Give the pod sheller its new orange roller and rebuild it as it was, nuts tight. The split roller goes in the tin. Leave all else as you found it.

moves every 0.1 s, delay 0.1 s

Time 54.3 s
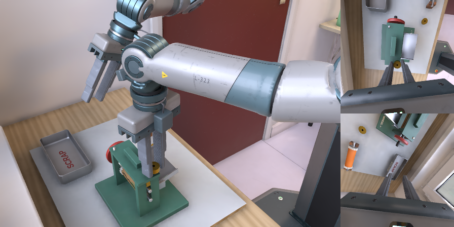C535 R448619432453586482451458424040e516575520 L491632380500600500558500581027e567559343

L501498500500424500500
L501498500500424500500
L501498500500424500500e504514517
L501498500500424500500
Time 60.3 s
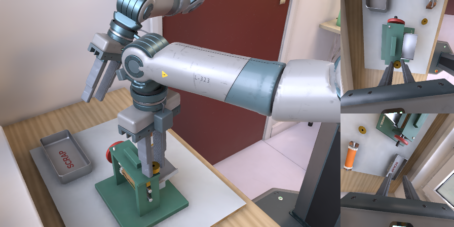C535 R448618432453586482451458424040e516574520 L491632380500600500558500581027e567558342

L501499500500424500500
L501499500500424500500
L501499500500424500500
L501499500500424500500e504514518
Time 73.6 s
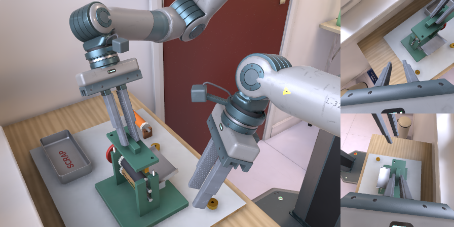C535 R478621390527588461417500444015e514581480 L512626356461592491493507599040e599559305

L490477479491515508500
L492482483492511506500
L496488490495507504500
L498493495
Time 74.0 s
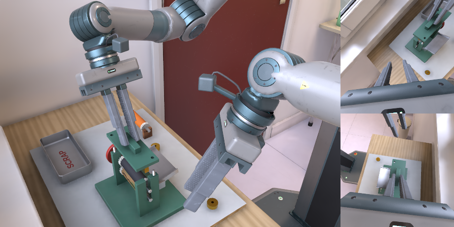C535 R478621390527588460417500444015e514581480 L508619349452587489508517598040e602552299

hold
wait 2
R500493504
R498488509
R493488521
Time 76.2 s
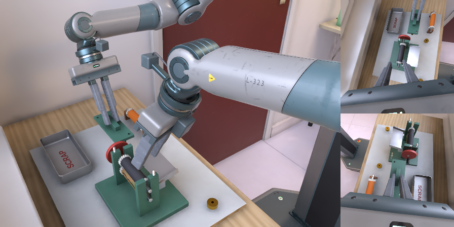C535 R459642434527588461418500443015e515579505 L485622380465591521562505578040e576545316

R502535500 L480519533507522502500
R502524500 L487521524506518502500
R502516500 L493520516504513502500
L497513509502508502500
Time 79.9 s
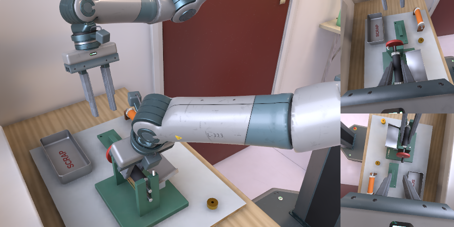C535 R455626430512597481417499444040e509574500 L476646393473588540583500556027e570559337

L502485500
L501475500
L501468500e497484487
L502464499e497481485
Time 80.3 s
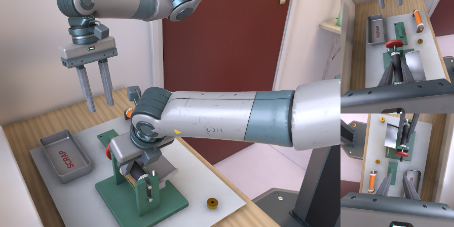C535 R455623429511598483417500444040e508573499 L476640393474588540583500556027e570556334

L502463499
L502467500
L502474500
L502484500
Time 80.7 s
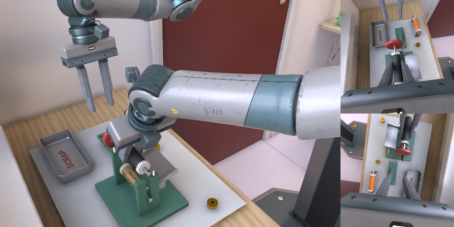C535 R455623429511598483417500444040e508573499 L476631393474588540583500556027e569552330

hold
hold
L502497500
hold
hold
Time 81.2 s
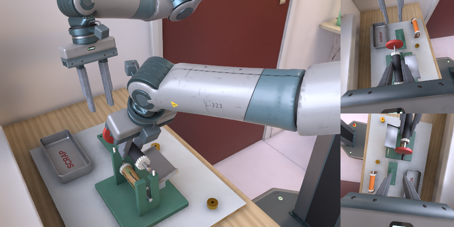C535 R455623429511598483417500444040e508573499 L476628393474588540583499556027e569550329

L503491497
R502499498 L507485493
R506499492 L515484483500500501500
R511499484 L525488472
R519498472 L535493458
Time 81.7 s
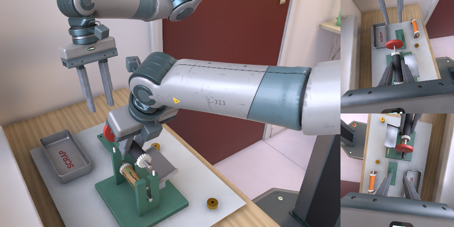C535 R455623429511598483417500444040e508573499 L478625391473588540583500556027e571549326

R525498460 L542495449e539497454
R531498451 L547496444501500500500e544495452
R534499445 L549496442
R536499443 L550495442
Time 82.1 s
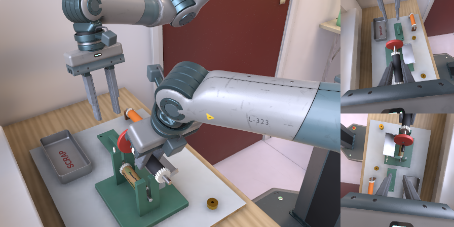C535 R461623418511598483417500444040e509576492 L489624376473588540583500556027e582548311

R536499442e506507457 L549495443
R535500446 L547496445
R531502451 L543497450
R525510462 L535497460
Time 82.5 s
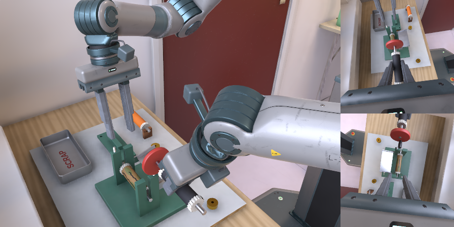C535 R474624398511598483417500444040e512579477 L506623356473587540583500556027e603545295

R517518473 L525497471e526492484
R510523485 L515497484
R505522494
R502515499 L503498498
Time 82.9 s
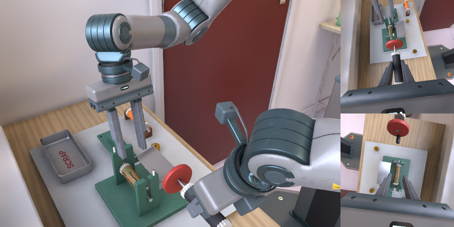C535 R479628389511598484417500444040e514581472 L513622347473587541583500556027e610544291

hold
R501502501 L501498501500500501500
hold
hold
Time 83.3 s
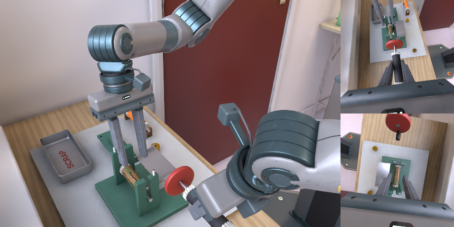C535 R479632389511598483417500444040e516582471 L514622346473587540583500556027e610543290

hold
hold
hold
R500499502 L500499502
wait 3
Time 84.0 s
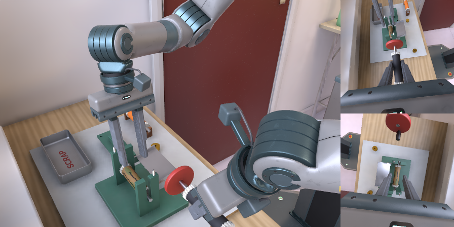C535 R479632389511598483417500444040e516582472 L514622346472587540583500556027e611543291

hold
R501507501500500500497
R501517501
R501529501
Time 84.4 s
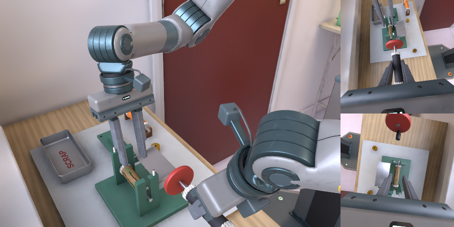C535 R479634389511598483417500444037e516582472 L514622346472587540583500556027e611543291

R500537501
R500539502
R500537502
R501530502
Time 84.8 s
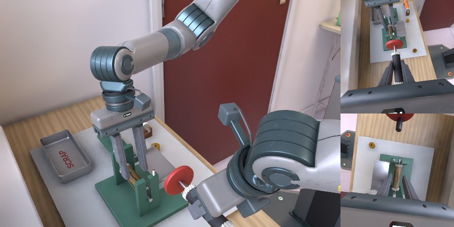C535 R479646389511598484417500444037e519585471 L514622346472587540583500556027e611543291

R501522501
hold
hold
hold
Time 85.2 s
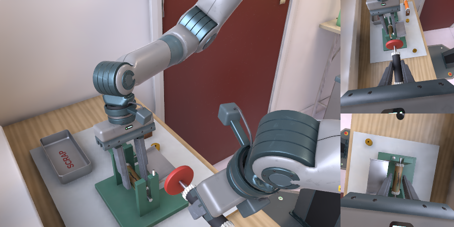C535 R479652389511598483417500444037e520586471 L514622346472587540583500556027e611543291

hold
R500499501500500500463
hold
R501499501
hold
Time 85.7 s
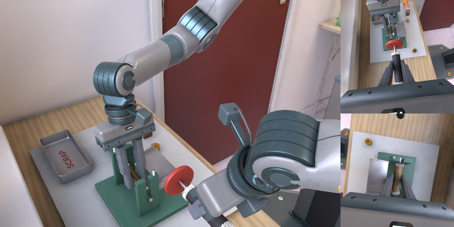C535 R479652389511598483417500444027e520586470 L514622346472587540583500556027e611543291

R501494501
R501486501
R501474501e491493501
R501463501
R500455501
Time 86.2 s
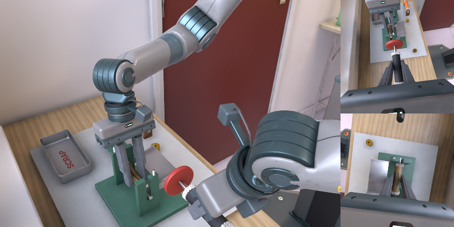C535 R479649389511598483417500444027e520585471 L514622346472587540583500556027e610543291

R501451501
R501454501 L501498501
R501462501
R501473501
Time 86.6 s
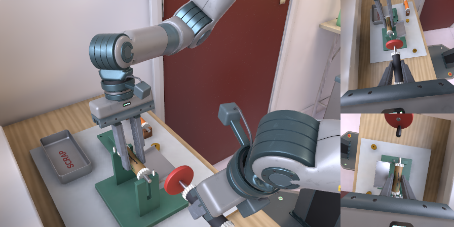C535 R479634389511598483417500444027e516582472 L514622346472587540583500556027e611543291

hold
R501492501
hold
hold
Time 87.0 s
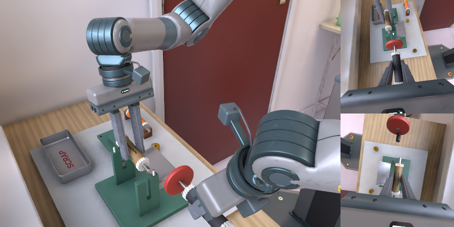C535 R479629389511598483417500444027e515581472 L514622346472587540583500556027e610543291

hold
R499492502
R495487504
R486486510499501501500
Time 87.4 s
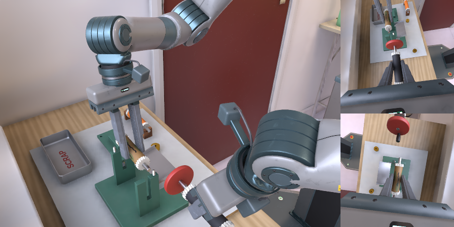C535 R479628389511598483417500444027e515581472 L514622346472587540583500556027e610543291

R476490516499501502500
R463495525498500503500
R453498531497500504500e484486522
R447499536496500505500
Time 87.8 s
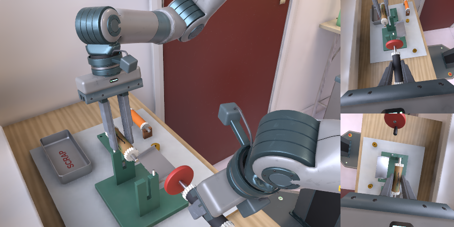C535 R470625395509598482417498444027e512579474 L514622346472587540583500556027e611543291

R444499538496500505500
R443499539497500505500
R442499539497501505500
R442500538497501506500
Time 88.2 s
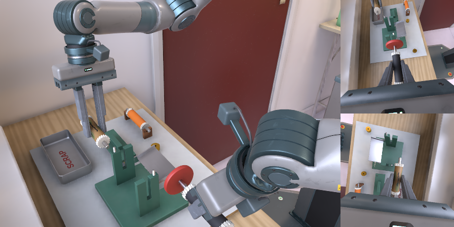C535 R450625408504597478417491445027e506573484 L514622346472587540583500556027e611543291

R443502538496501506500
R445510537496500506500
R449519534496500506500
R457533528496500507500
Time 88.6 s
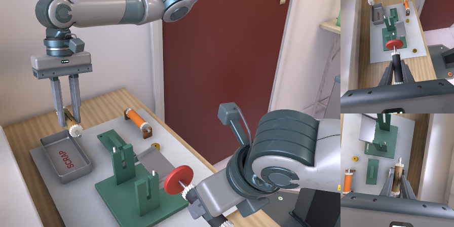C535 R434627418499597474418485445027e503569487 L514622346472587540583500556027e611543291

R467544521496501507500
R480551513496501507500
R490551507
R497542503498500504500
